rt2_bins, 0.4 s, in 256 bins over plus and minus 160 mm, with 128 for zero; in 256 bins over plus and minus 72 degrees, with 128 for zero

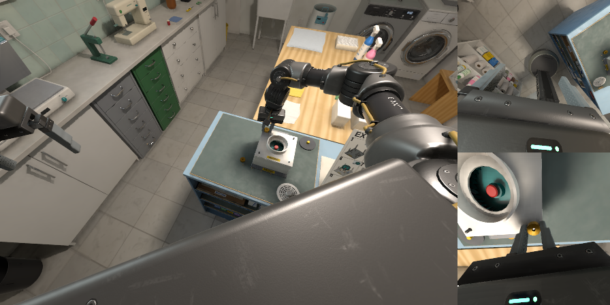R 545 -378 118, 0 0 -100, 51 86 0, 25. L 410 280 453, 0 0 -100, 0 -100 0, 110. Base. Head -20 58. Camera 115 -24 742, 50 -18 -85, -34 -94 0

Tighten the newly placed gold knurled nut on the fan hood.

0 128 128 128 128 128 156 163 128 128 128 128 128 128 0 128 128 128 128 128
